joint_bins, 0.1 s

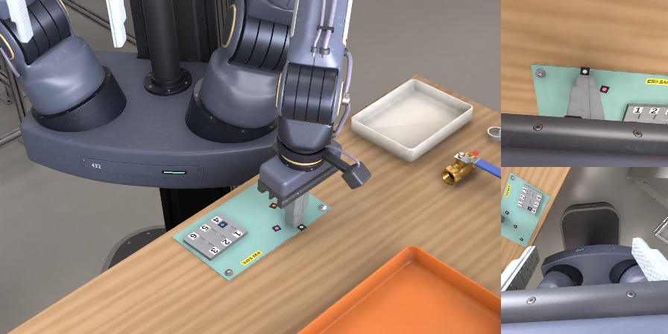R joints -52 28 -7 63 -11 104 44, 377 24 307, 0 0 -100, 0 -100 0, 110. L joints 15 13 2 115 -18 55 -128, 358 290 15, -8 -11 -99, 80 -60 0, 0. Torso joints 431. Camera 1213 422 811, -76 -17 -63, -18 98 -5

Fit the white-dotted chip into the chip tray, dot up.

128 128 128 128 128 128 128 255 128 128 128 128 128 128 128 0 128
